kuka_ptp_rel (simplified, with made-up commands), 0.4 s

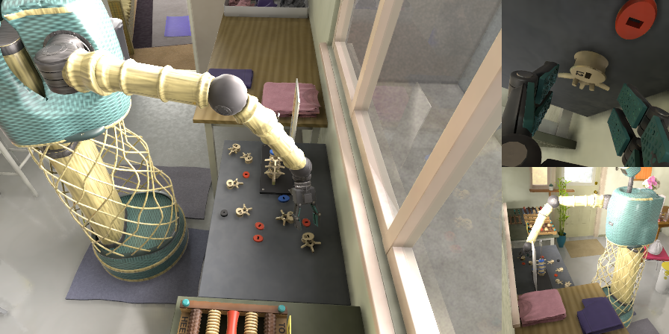R joints 92 26 20 67 87 55 -40, 827 -543 77, 1 -64 -76, 100 3 -1, 67. Torso joints 814. Base. Camera 462 -1223 1171, 13 68 -72, 98 -19 0

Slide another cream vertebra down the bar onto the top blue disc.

PTP_REL {A1 -0.43, A2 0.00, A3 0.05, A4 -0.57, A5 0.06, A6 -0.17, A7 -0.71}
